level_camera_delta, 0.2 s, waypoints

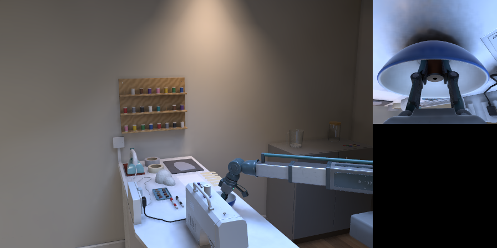R 166 666 1420, -31 93 17, -49 0 -87, 27. Base. Camera 1457, 0 17 99, 100 2 0

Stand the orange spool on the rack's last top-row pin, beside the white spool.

R500496500500500500490
